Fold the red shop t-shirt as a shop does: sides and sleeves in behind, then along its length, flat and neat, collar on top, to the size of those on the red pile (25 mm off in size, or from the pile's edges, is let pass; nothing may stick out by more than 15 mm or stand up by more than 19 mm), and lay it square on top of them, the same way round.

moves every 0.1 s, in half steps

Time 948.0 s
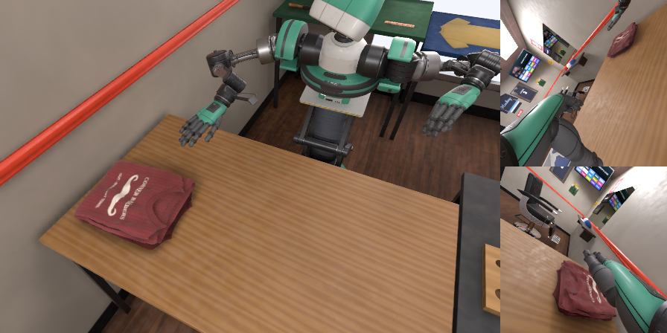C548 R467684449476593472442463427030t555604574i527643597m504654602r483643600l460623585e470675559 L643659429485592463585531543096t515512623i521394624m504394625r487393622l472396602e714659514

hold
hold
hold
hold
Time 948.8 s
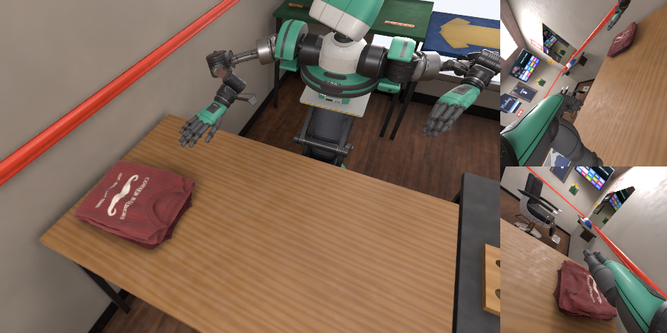C548 R466684449477593472442463427030t555604574i527643597m504654602r483643600l460623585e470675559 L642659429486592463585530543096t515512623i521394624m504394625r487393622l472396602e715659514

hold
hold
hold
hold
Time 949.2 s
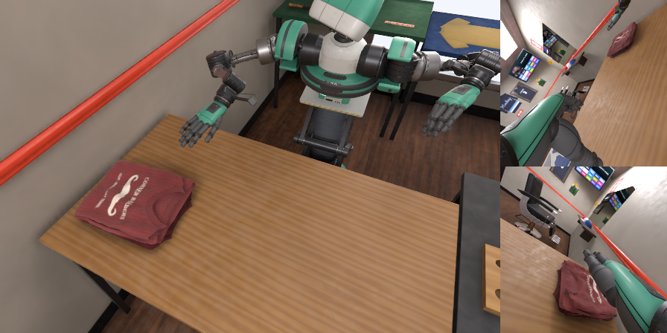C548 R466684449476593472442463427030t555604574i527643597m504654602r483643600l460623585e470675559 L642659429486592463585530543096t515512623i521394624m504394625r487393622l472396602e715659514

hold
hold
hold
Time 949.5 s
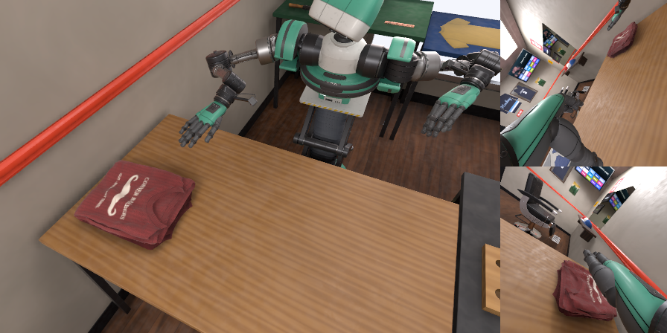C548 R466684449477593472442463427030t555604574i527643597m504654602r483643600l460623585e470675559 L642659429486592463585530543096t515512623i521394624m504394625r487393622l472396602e715659514

hold
hold
hold
hold
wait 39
done
